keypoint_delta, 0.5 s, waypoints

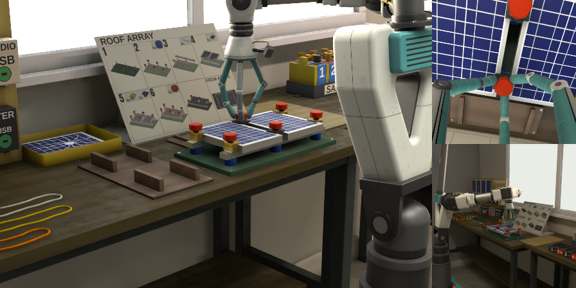R 62 456 1775, 1 100 0, -92 1 -39, 25, tips 0 -19 198, 16 8 199, -17 11 199. Base. Camera 525, 0 29 96, 100 0 0

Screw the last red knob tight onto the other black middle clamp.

R499499502511499491489499506t500495500i503502500m497502500 B500500500
